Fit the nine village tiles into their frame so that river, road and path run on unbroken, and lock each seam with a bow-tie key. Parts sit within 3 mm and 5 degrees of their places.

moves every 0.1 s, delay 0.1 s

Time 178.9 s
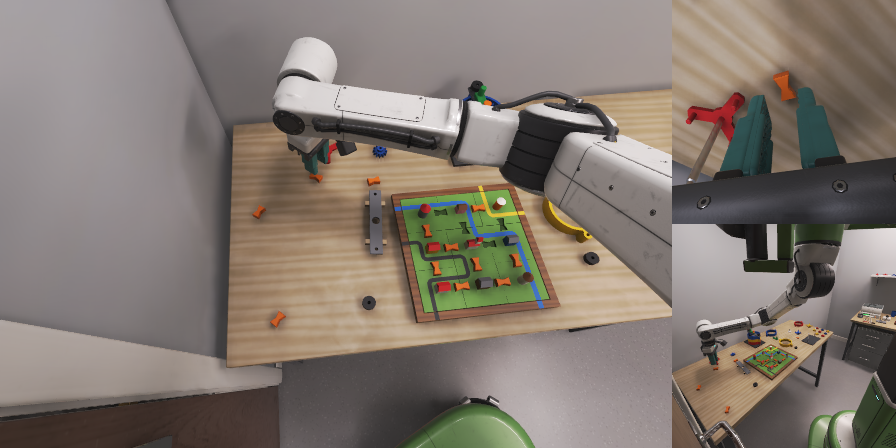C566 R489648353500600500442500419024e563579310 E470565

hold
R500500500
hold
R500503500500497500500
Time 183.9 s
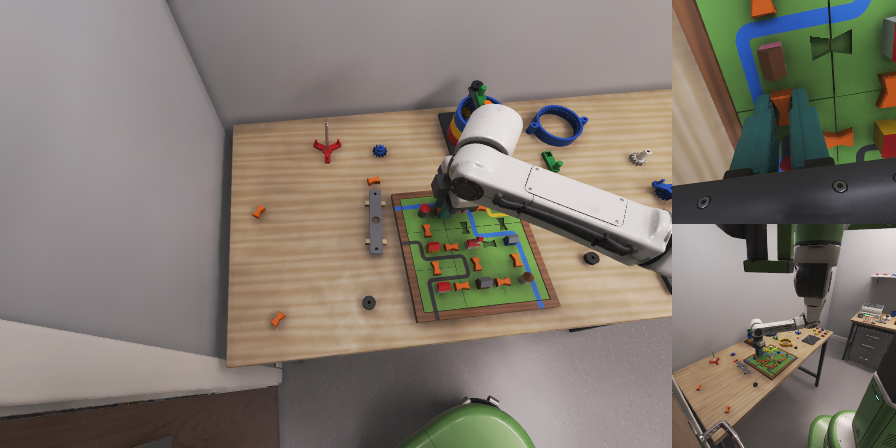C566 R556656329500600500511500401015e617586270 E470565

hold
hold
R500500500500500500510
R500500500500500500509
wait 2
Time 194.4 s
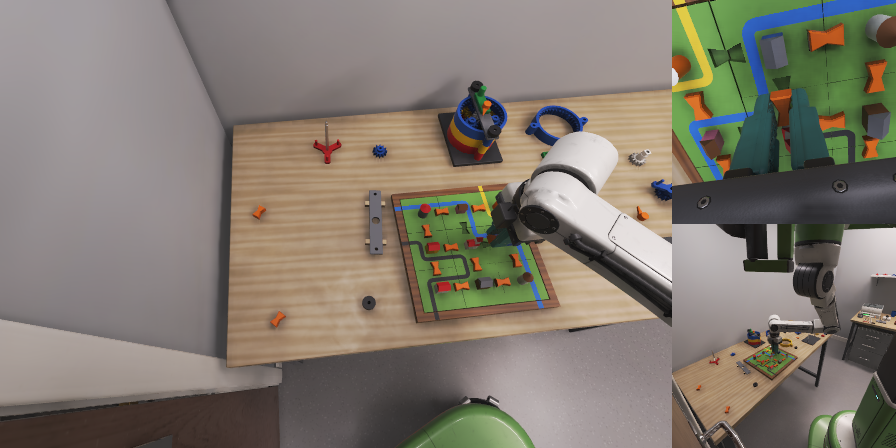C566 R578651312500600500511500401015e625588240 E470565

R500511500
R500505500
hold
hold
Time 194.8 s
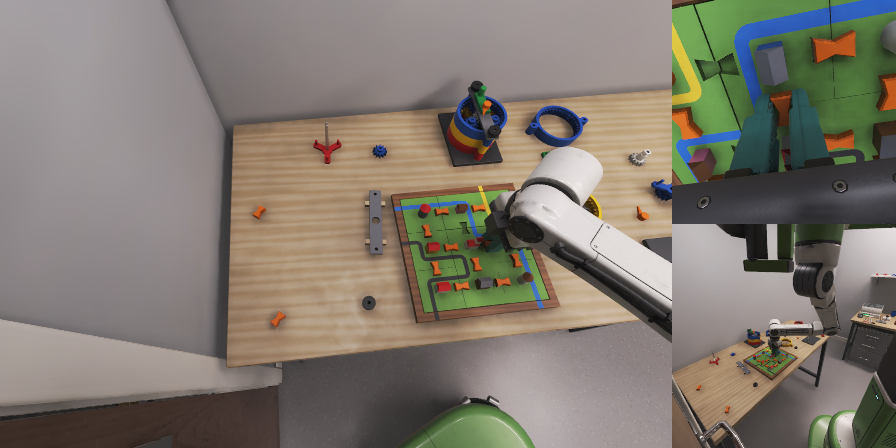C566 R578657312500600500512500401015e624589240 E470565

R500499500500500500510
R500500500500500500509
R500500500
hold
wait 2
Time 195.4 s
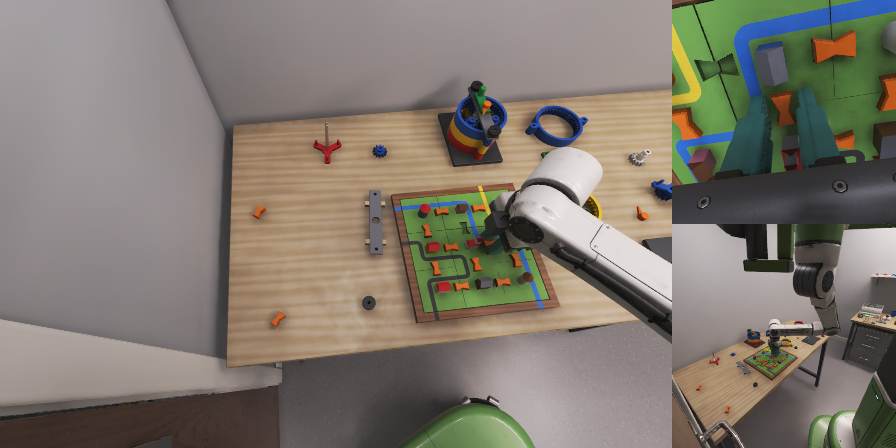C566 R578657312500600500512500401024e624590240 E470565

R500498500
R500489500
R498480500
R489475498500497500500
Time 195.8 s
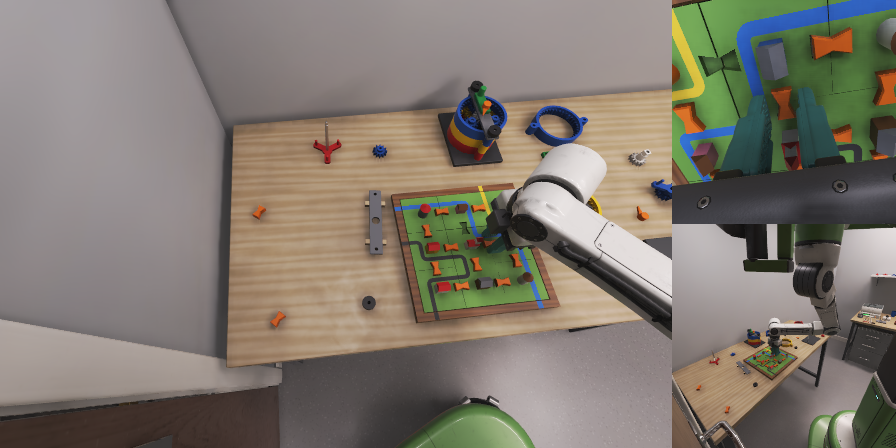C566 R578654312500600500512500401024e624589240 E470565

R477475496500494500500
R461481496500491501500
R448488496499489501500
R442494496499487501500
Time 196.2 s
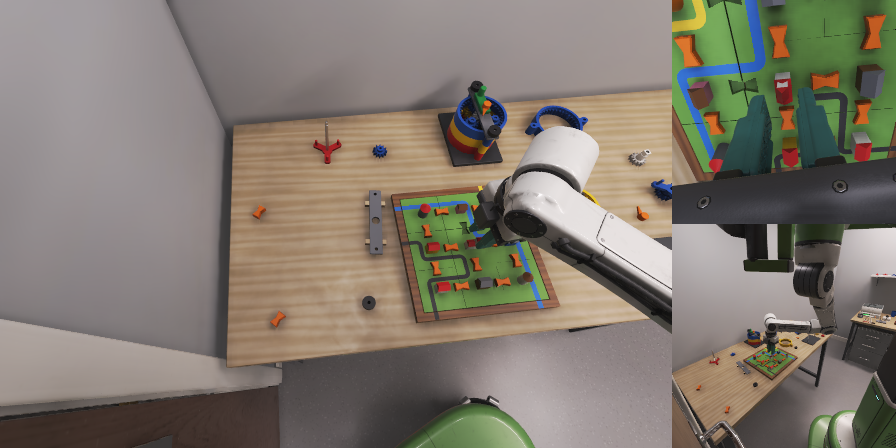C566 R565645310499600501522501402024e624589245 E470565

R441498497500486501500
R440500499500486501500e474509543
R440501502499486501500e475501551
R441500504499486501500e468503548
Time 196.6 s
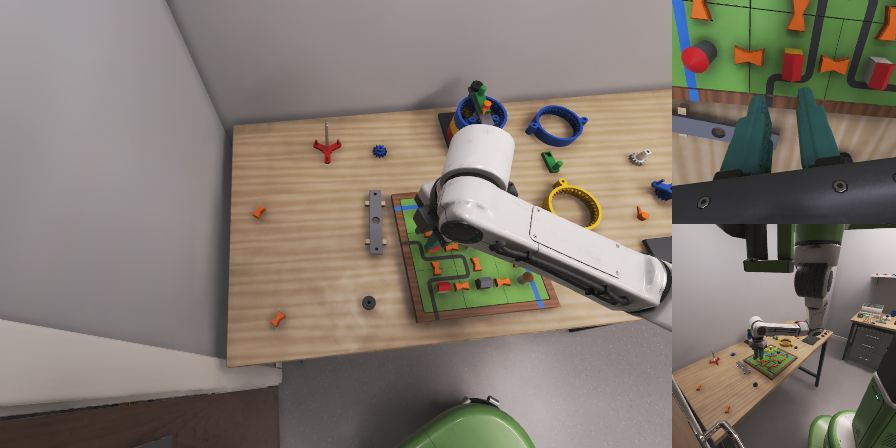C566 R539644309498600499541500409024e613595260 E470565

R441500505500486501500e460507540
R441500507500486502500e458503540
R442500510500486502500e460491547
R442499513500486501500e456489545
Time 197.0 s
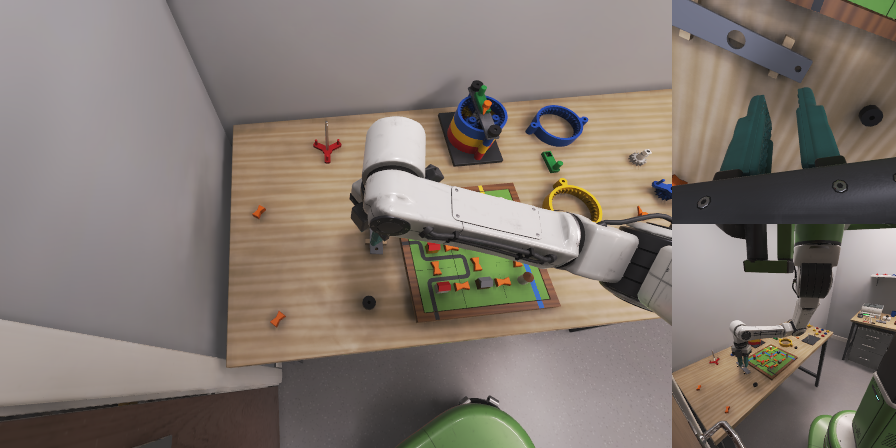C566 R514644312498600498560500420024e597596280 E470565

R442499515500486501500e451490537
R442500517499486502500e450489532
R444500519499486502500
R445499521500486501500
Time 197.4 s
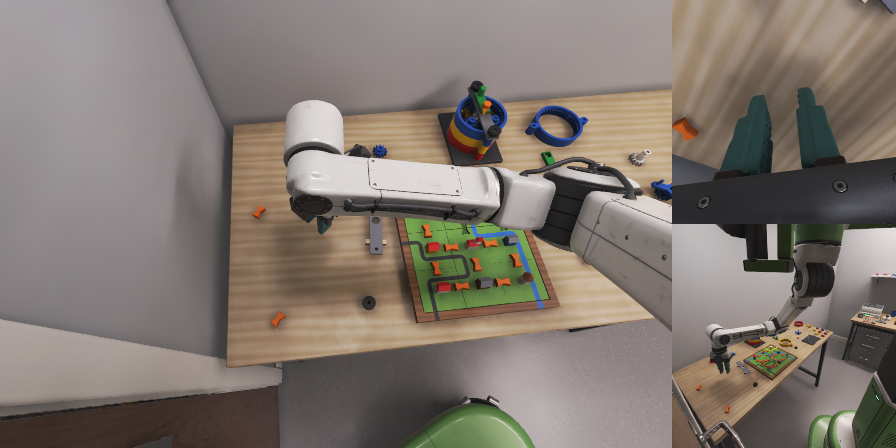C566 R489644318497600496575499434024e576591297 E470565

R445500523500487501500e446485520
R448503524500488502500e448485514
R455507523500488502500e453483511
R469510518500492501500
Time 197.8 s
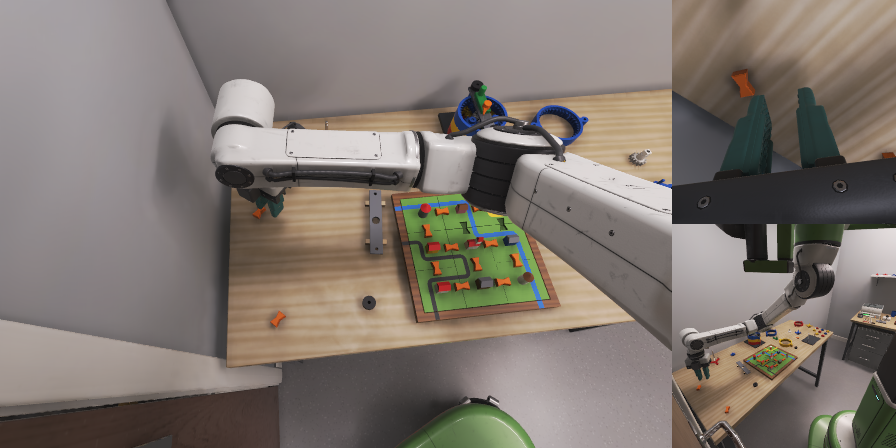C566 R466645326497600494587499450024e552584306 E470565

R482512511500496501500
R493508507
R499502504501499501500
hold
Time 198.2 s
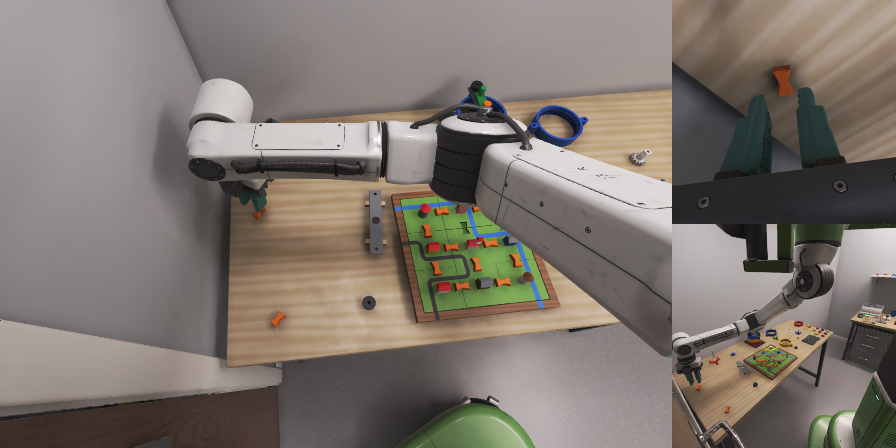C566 R458649330497600494590500456024e541580308 E470565

hold
hold
hold
R501500500
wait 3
R501506500500503500500
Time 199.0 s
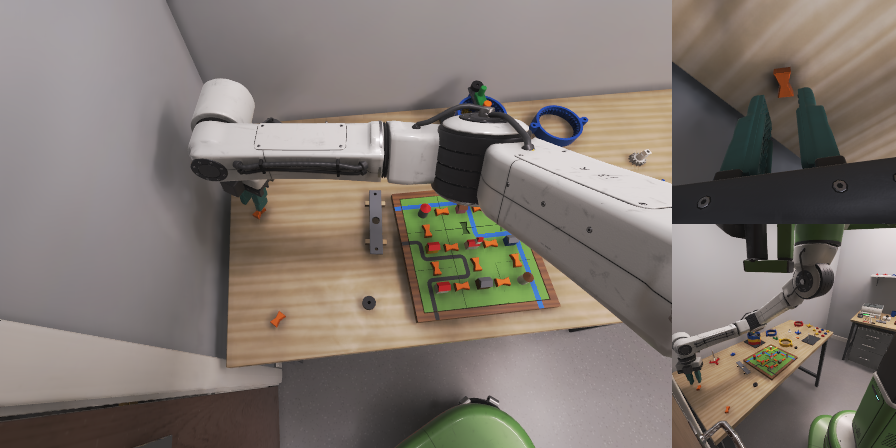C566 R459649331497600494590500456024e542581308 E470565

R501513500500506500500
R500520499
R500522500500502500500
R500518500
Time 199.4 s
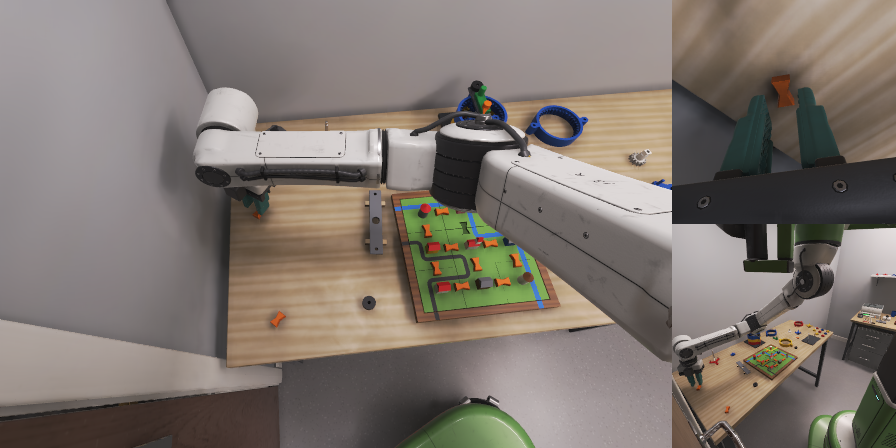C566 R459655331497600494587500451024e541582306 E470565

R500510500500500500485
R500504500
hold
hold
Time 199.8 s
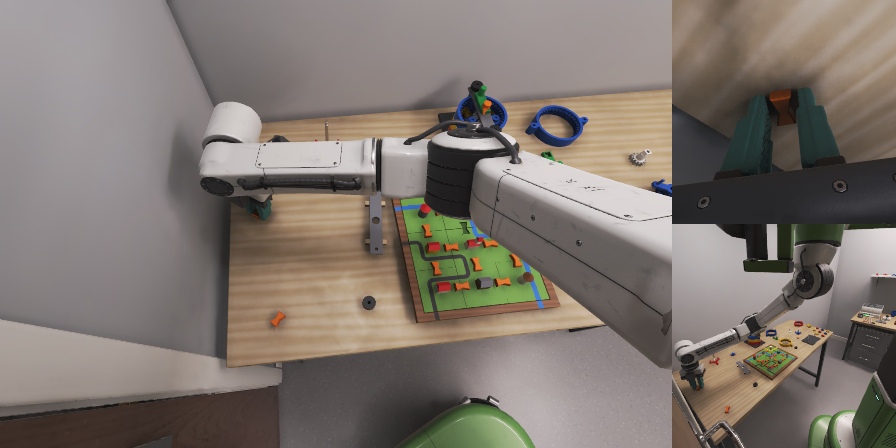C566 R459660331497600494587500451024e540584305 E470565

hold
hold
hold
hold
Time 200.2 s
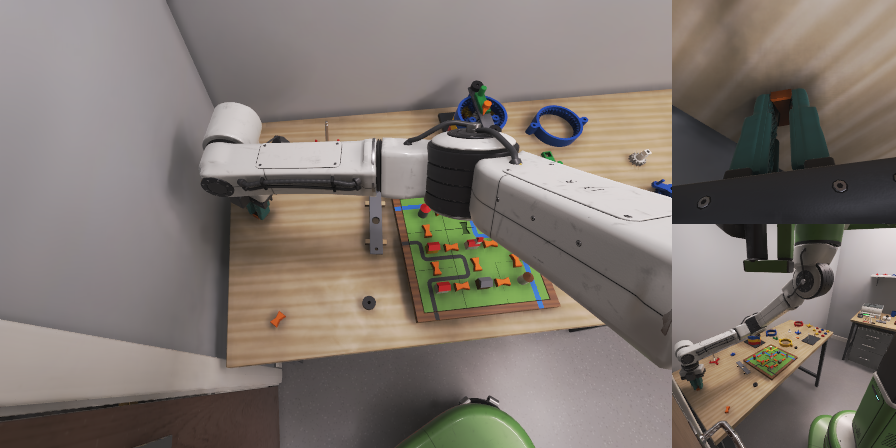C566 R459660331497600494587500451015e540584305 E470565

R500498500
R500490500
R501479500
R504468500
R509461499500499500500e516494508
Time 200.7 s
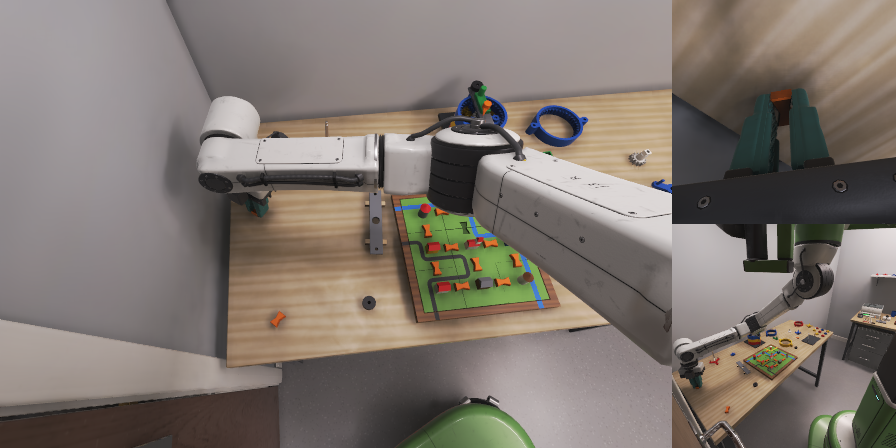C566 R459656331497600494587500451015e541582306 E470565

R521464498500497500500
R535472497499495500500
R548483496499493499500
R557492495499492499500
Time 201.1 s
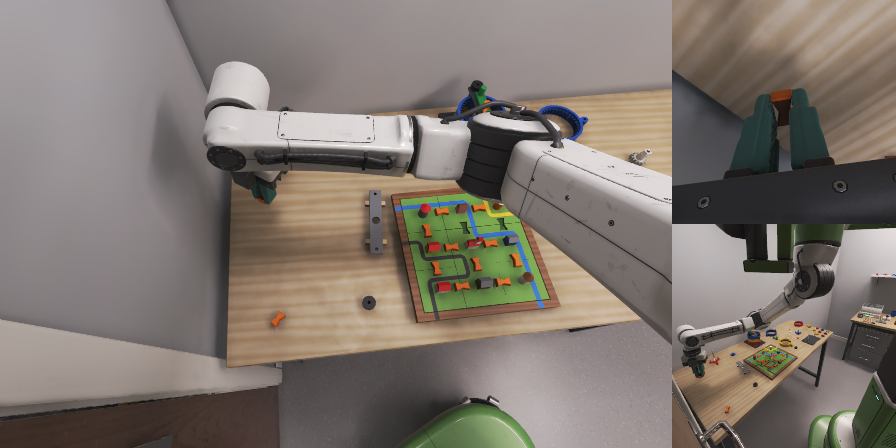C566 R468641330496600495589501454015e553581309 E470565

R560498495500491500500
R561500495500491500500e554506484
R561501494499491499500
R560501495499492499500
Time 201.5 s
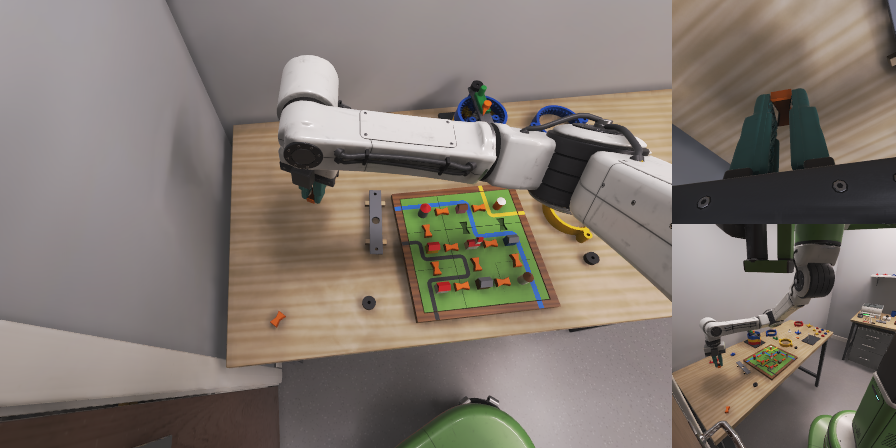C566 R493639328497600495594501466015e576583305 E470565

R560501495500492499500
R561501495500491499500
R561500495499491500500
R561500495499491500500e542501465
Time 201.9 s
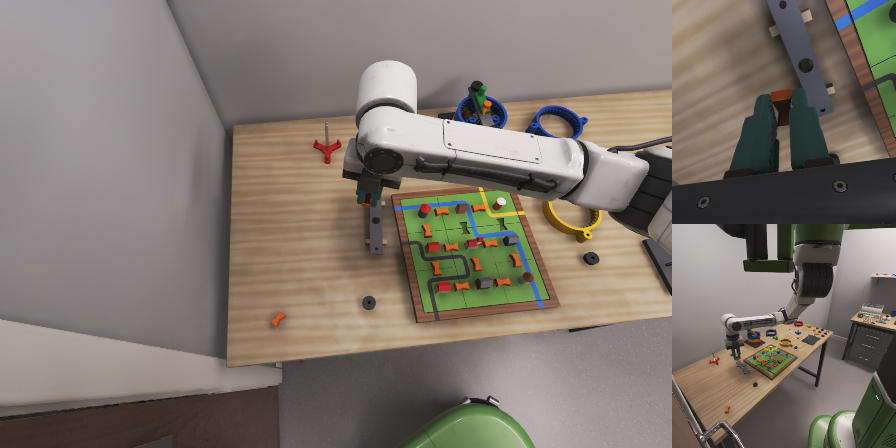C566 R519639326498600494597500478015e598581296 E470565

R560500495500491499500e538502461
R559501495500492499500e534501460
R560500496499492500500e531498460
R559500496499492500500e527500458
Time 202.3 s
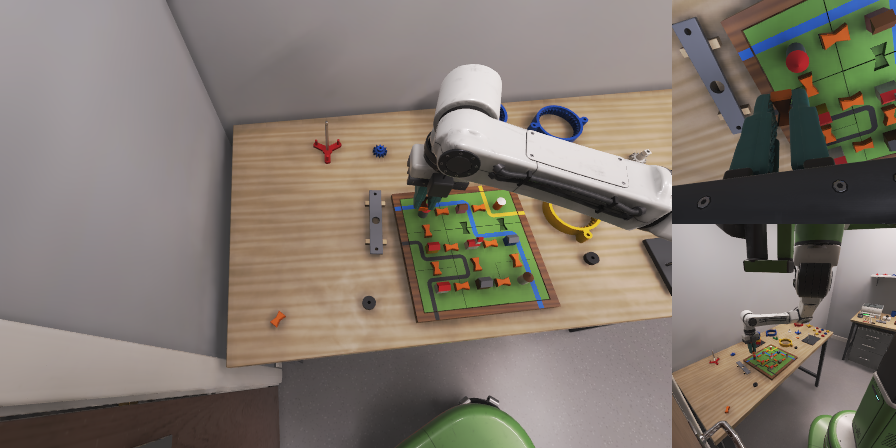C566 R545639325499600494600500490015e616581280 E470565

R559500495500491499500e524498459
R559501495500491499500e519499460
R556503496500492500500e515499463
R550506497500493500500e513496470
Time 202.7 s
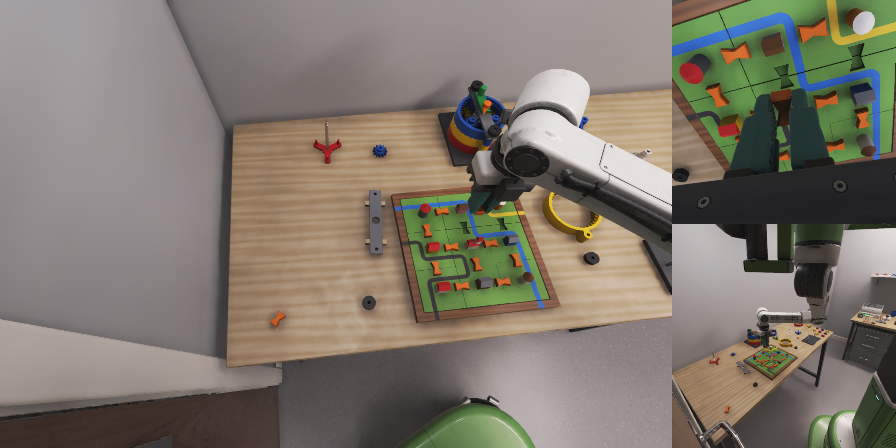C566 R570639323500600493600500503015e627580262 E470565

R536509497500495499500e505501478
R521511498e496509484
R508507500500499500500e495509492
R502502500
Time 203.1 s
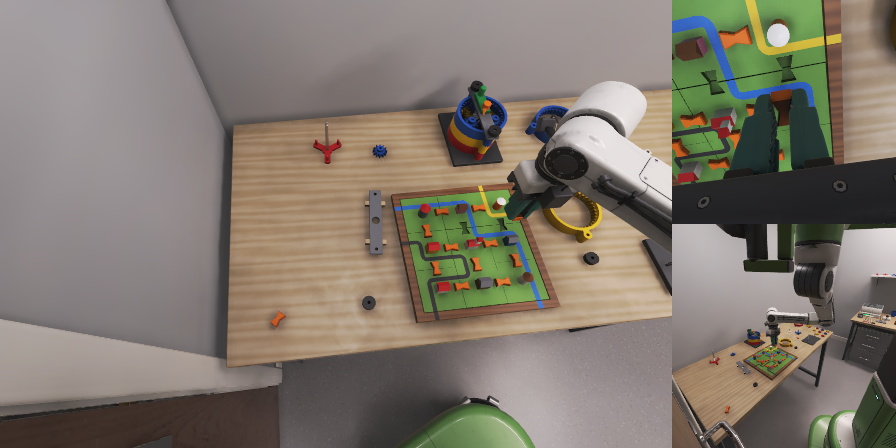C566 R586643321501600493599500511015e629582251 E470565

hold
R500500500
R500502501
R499511503
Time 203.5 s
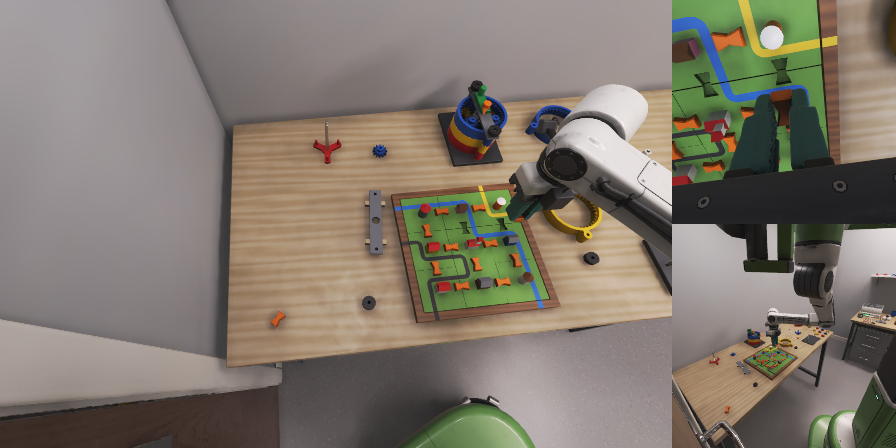C566 R587643322501600493599500511015e629582251 E470565

R499521504
R499526503
R499525501
R500518500
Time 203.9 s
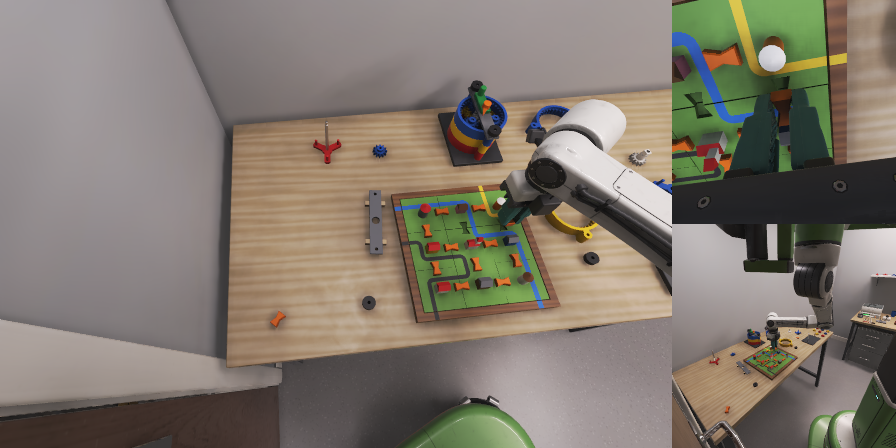C566 R587652323501600493599500511015e627584252 E470565

R500511500
hold
hold
hold
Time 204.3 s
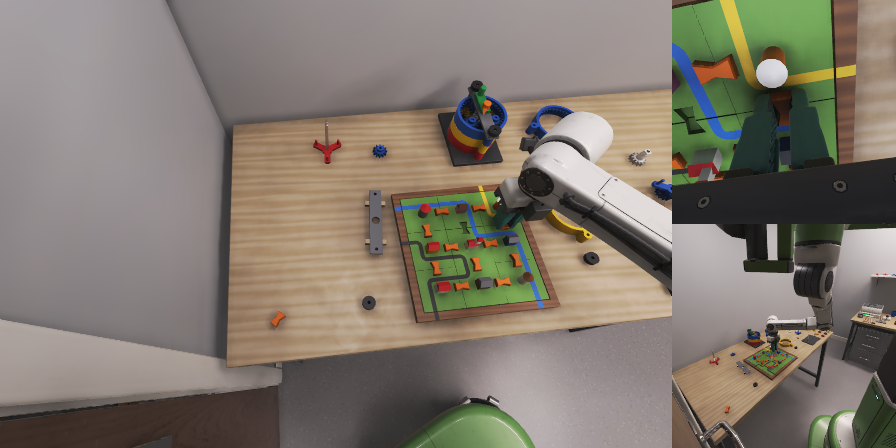C566 R587657323501600493599500511015e625586251 E470565

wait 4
R499500500500500500510
R499500500500500500509
hold
hold
hold
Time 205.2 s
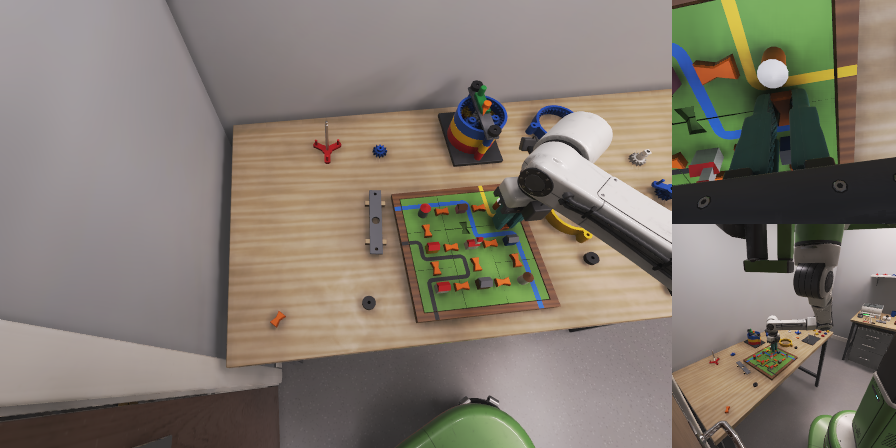C566 R586657323501600493599500511019e625586252 E470565

hold
R500494499
R499485499
R492477499500501500500
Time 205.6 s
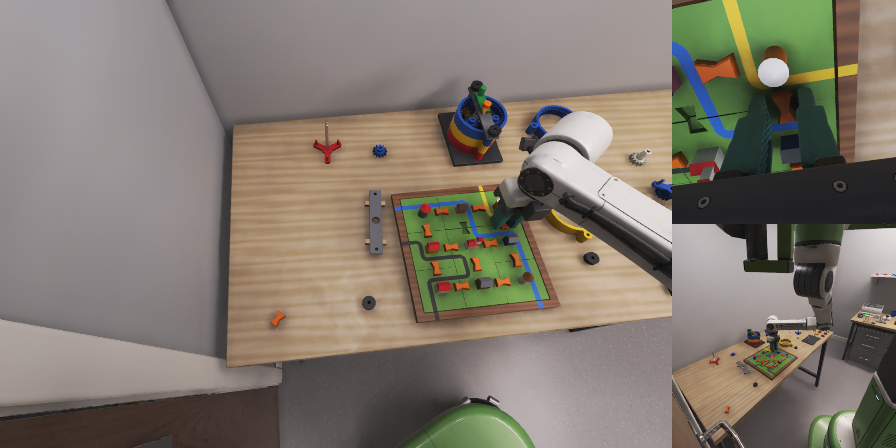C566 R586656323501600493599500511024e626586251 E470565

R480473498500503500500e496503504
R465477496501506500500
R452485493501509500500
R443493491500510500500e478517516
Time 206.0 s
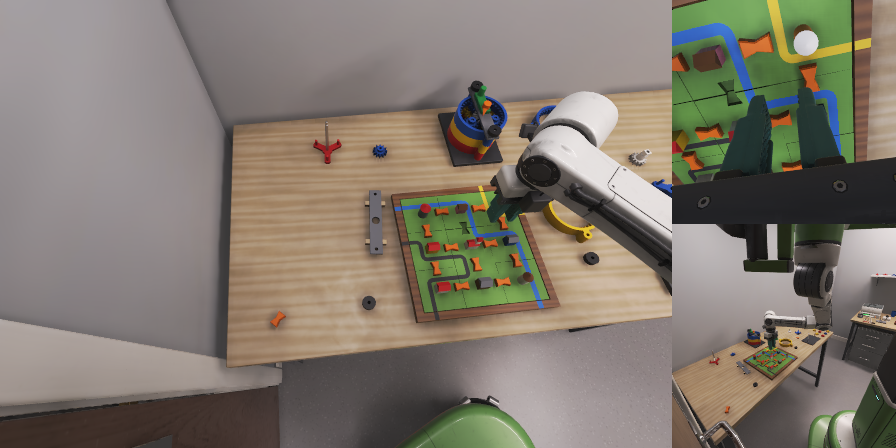C566 R578646322500600494600500506024e624587253 E470565

R440498489500510500500e481511522
R441499487501510500500e485504526
R442500484501511500500e482505526
R443500482501511500500e480505528
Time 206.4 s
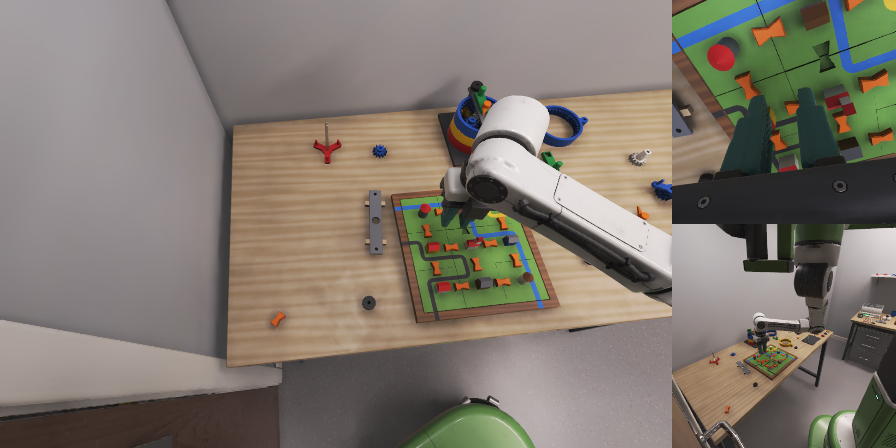C566 R553644317500600495600500491024e616592262 E470565

R443500480501511500500e479501532
R444500479501511500500e476499535
R444500477501511500500e469504530
R445500475501511500500e465505528
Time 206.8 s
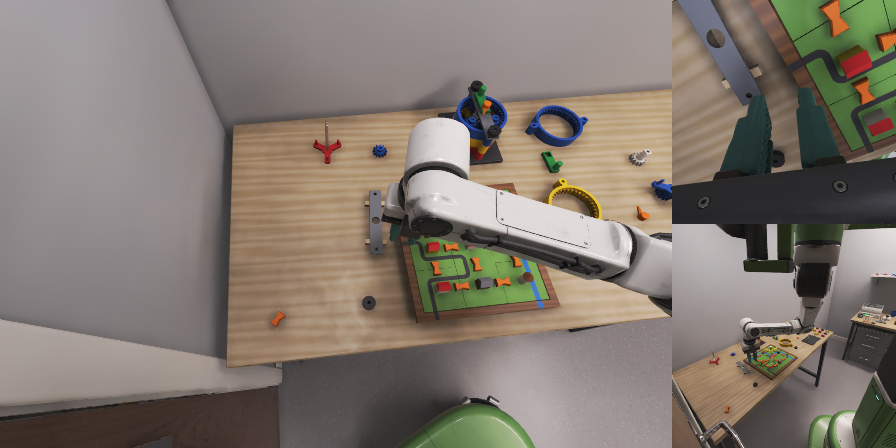C566 R528644309500600497597500475024e606593276 E470565

R446500474501511500500e463502529
R448500472501511500500e460499530
R449500470501511500500e457499528
R450500468501510500500e453499524
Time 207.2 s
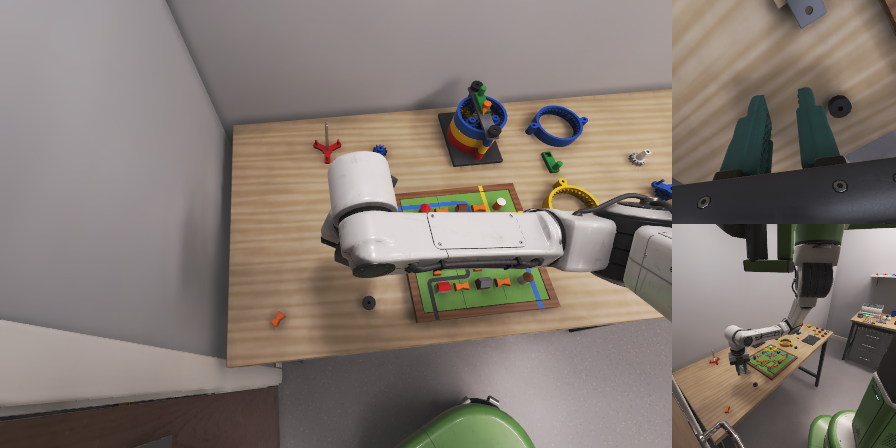C566 R505644297500600499592499460024e589594288 E470565

R450500467501510500500e449500519
R453502466500510501500e450507505
R456506466500510501500e453515491
R466510472501508500500
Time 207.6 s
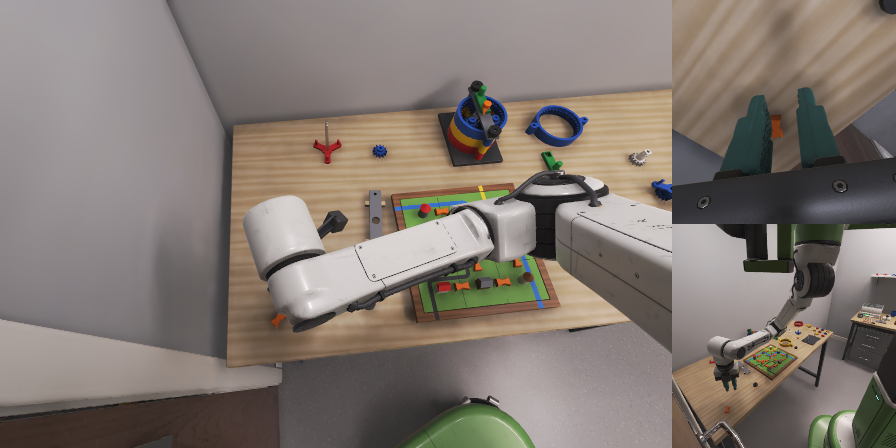C566 R484644283500600500584500446024e568595295 E470565

R479513482501505500500
R490511492
hold
hold
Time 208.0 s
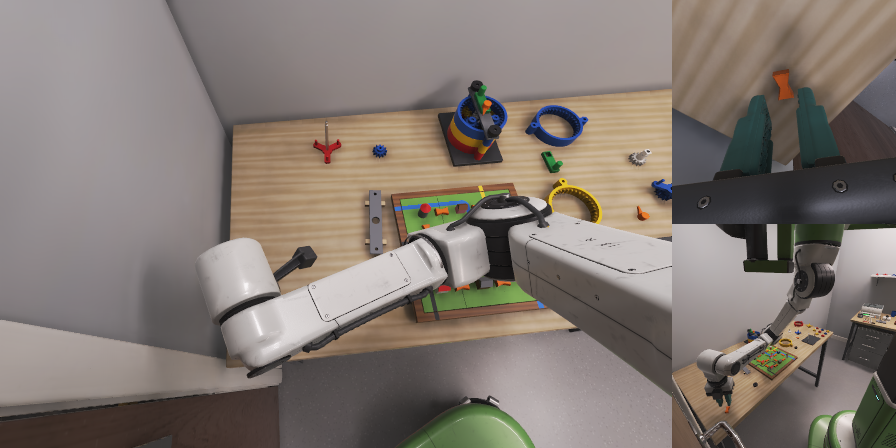C566 R473649274500600501580500440024e556599291 E470565

hold
R500507500
R500515500
R501520500
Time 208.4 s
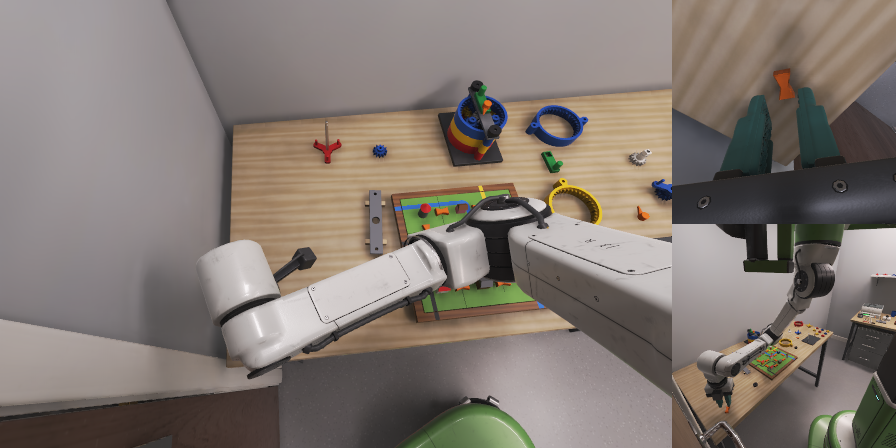C566 R473651274500600501580500440024e556600290 E470565

R501521500
R500517501
R500511500500499500485
hold
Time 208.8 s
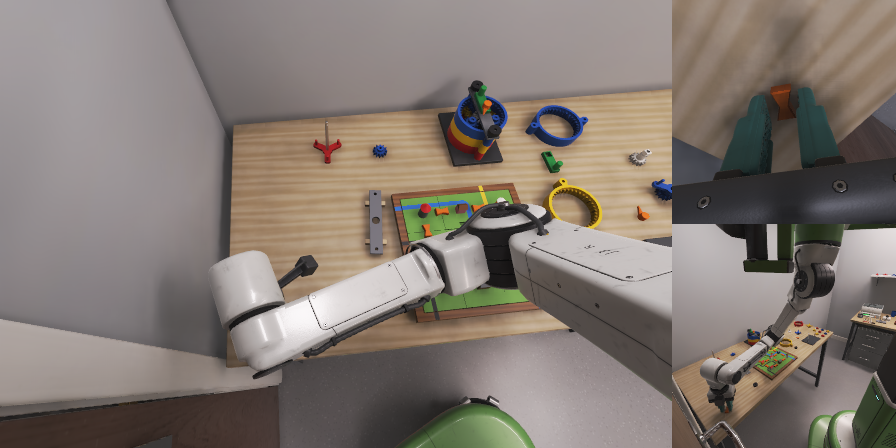C566 R473659274500600500580500440024e557601289 E470565

hold
hold
hold
hold
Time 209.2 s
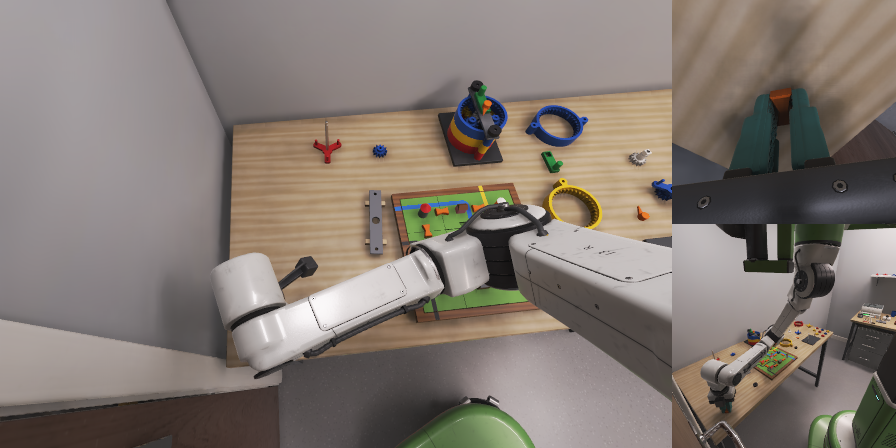C566 R473660274500600500580500440015e557601289 E470565

R500498500
R500490500
R500479500
R503470503
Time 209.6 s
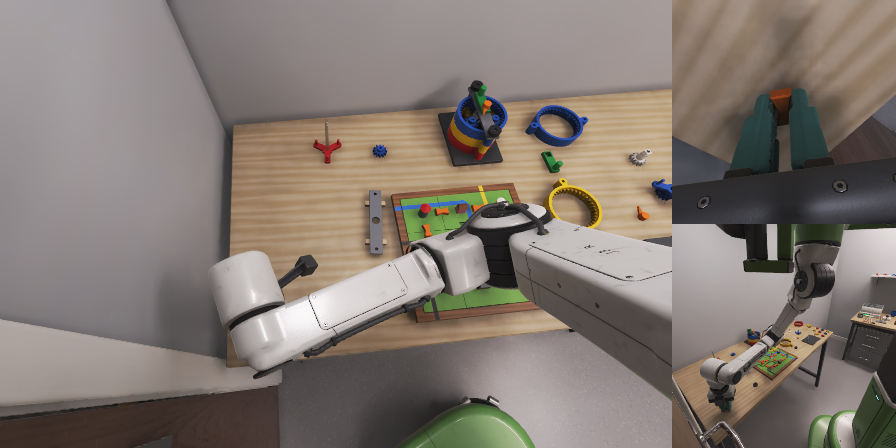C566 R473657274500600501580500440015e557601289 E470565

R508466508500498500500
R519470519500495500500
R531478528499491500500
R540488534499489499500
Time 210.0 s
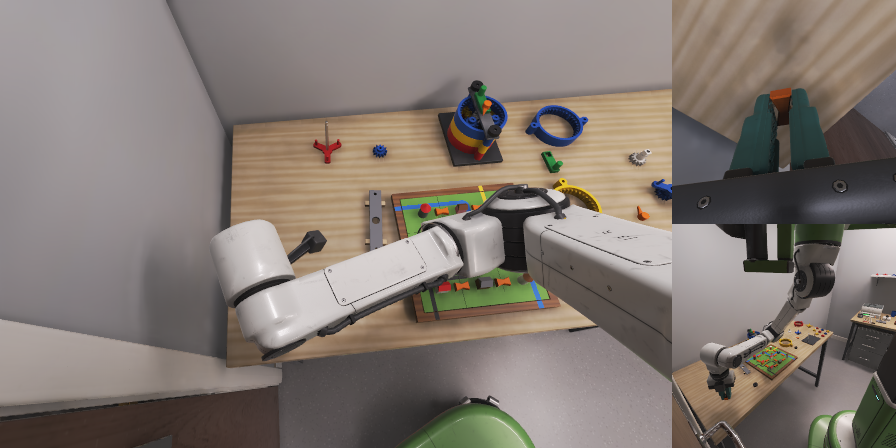C566 R479644280499600501583501445015e561597293 E470565

R544495537500489499500e547475516
R547498536500488500500
R550499534500488500500
R551500531500488499500e551483492
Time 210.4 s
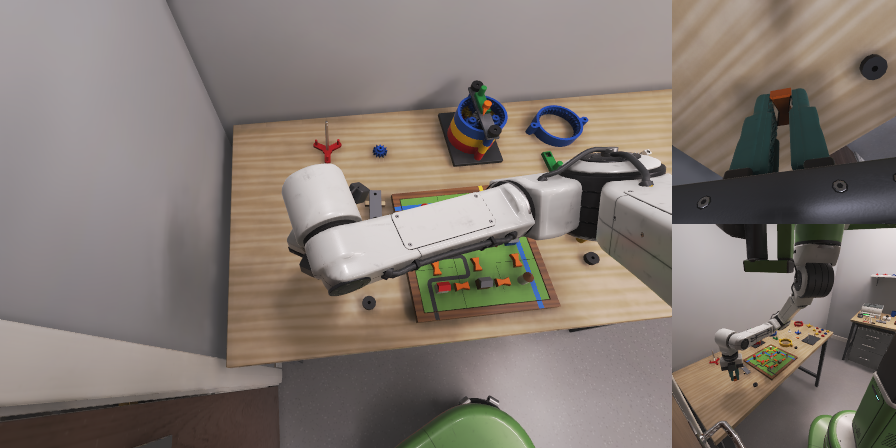C566 R498642296500600500592501460015e581587299 E470565

R552500529500487499500e548494477
R553499526500487500500e546500468
R554499524500488500500e542500465
R556500521500488499500e538500463
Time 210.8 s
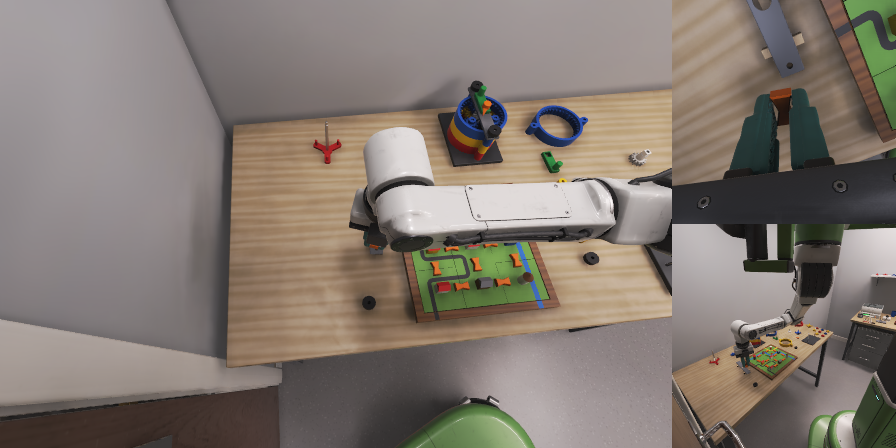C566 R521642308499600500598501478015e603583291 E470565

R557500519500487499500e534501460
R557500516500487500500e530502457
R557500514500488500500e525502457
R555500510501488499500e521500461
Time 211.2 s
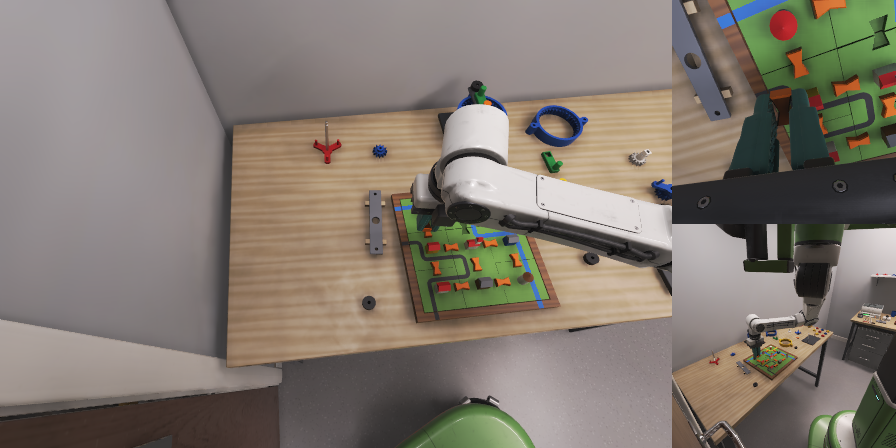C566 R546642316499600500600501496015e618583274 E470565

R551501508501489499500e516501464
R539503505500492500500e511499475
R525504503500495500500e508496487
R512502501
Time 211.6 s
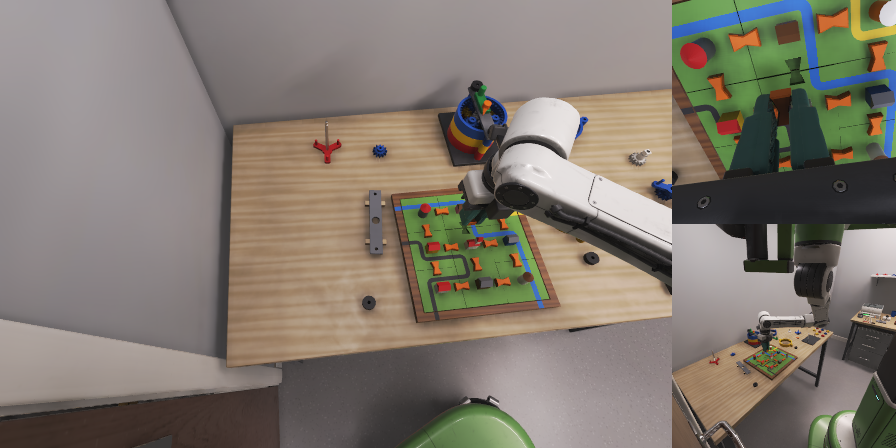C566 R565643319500600500599500510015e625583259 E470565

hold
hold
R499500500
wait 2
R500511502
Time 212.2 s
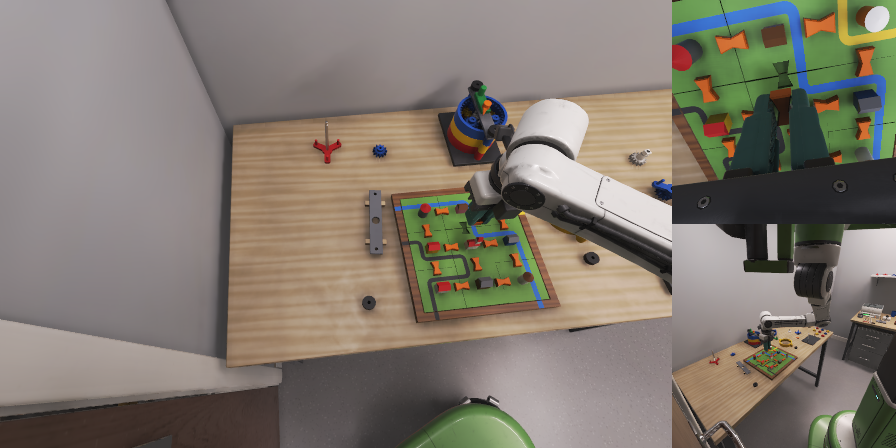C566 R567643319500600501599500511015e627582257 E470565

R499523504
R499527504
R500525502
R500518500
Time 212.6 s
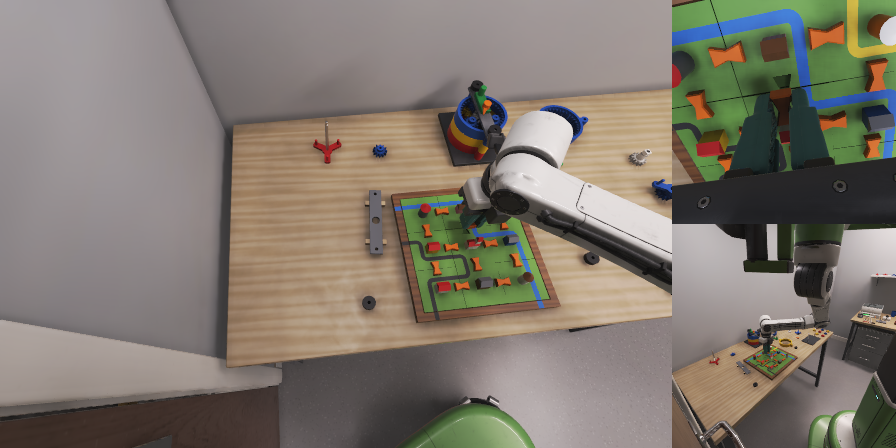C566 R567651320500600500599500511015e625584258 E470565

R500511500
hold
R500501500
hold
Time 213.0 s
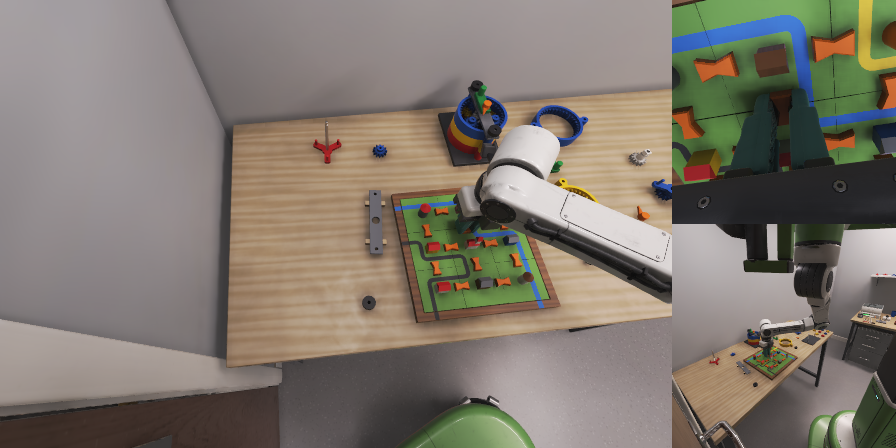C566 R567657321500600500599500511015e624586257 E470565

hold
R500500500500500500510
R500500500500500500509
hold
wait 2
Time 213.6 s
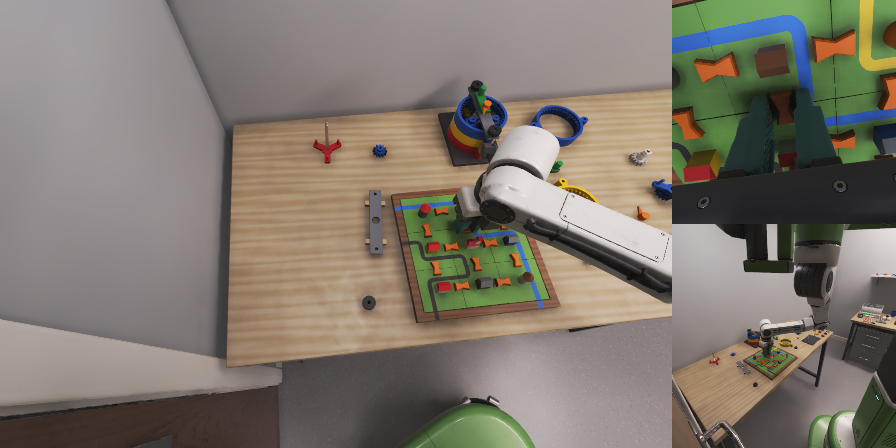C566 R567657321500600501599500511025e624586257 E470565

hold
R501494500
R501485500
R500473500500500500540
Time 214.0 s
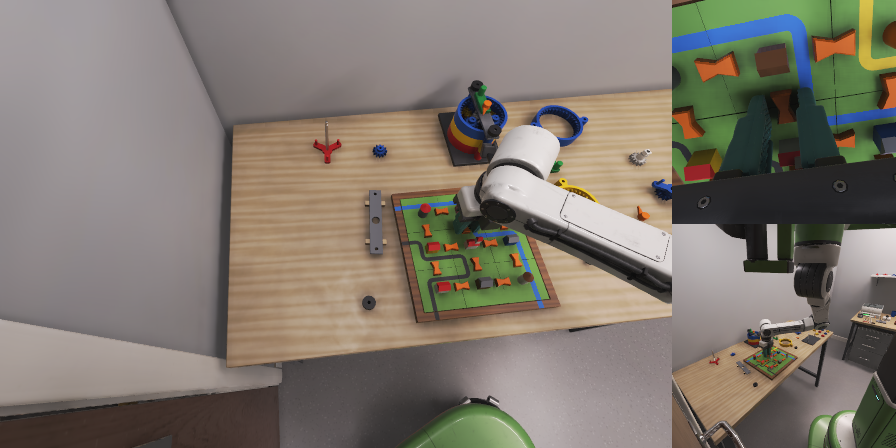C566 R567656321500600501599500511024e624586257 E470565

R499461500499500500540
R499451502499500500540
R499445504500500500540e506486512
R498446507500500500540
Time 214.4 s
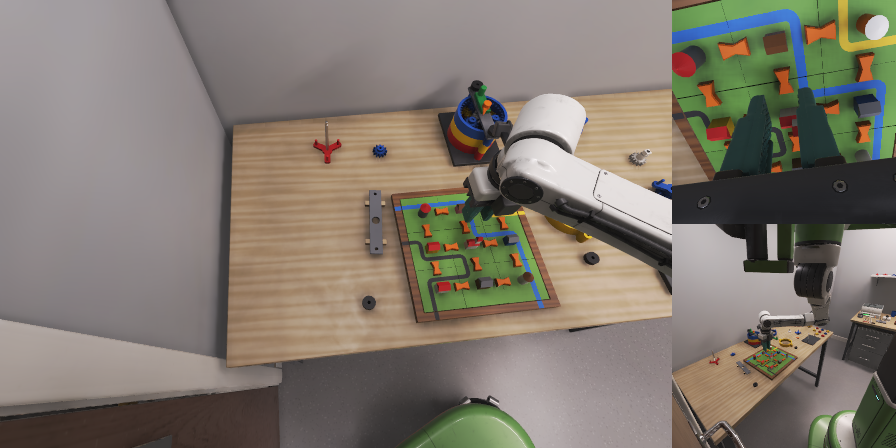C566 R567640321500600500599500511024e627581260 E470565

R496452510500500500540
R495464516500500500540
R493480523500500500532
R492494525
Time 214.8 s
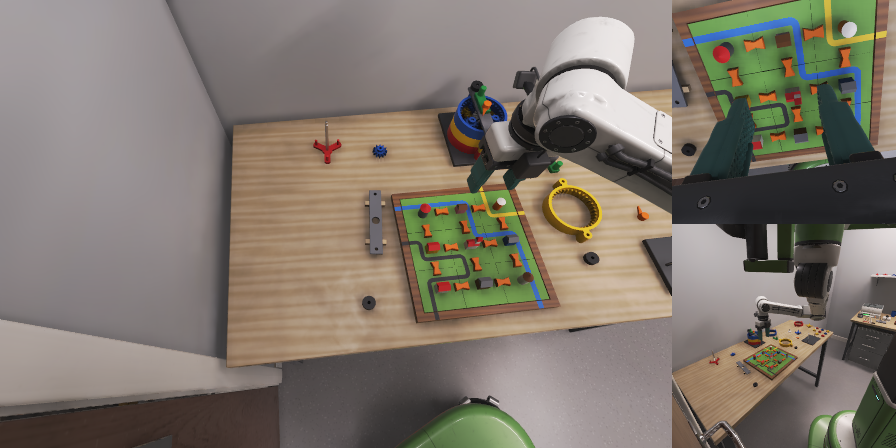C566 R565620326500600501599500511057e628575268 E470565

R493502522
R496504514500500500500
R499502506
hold
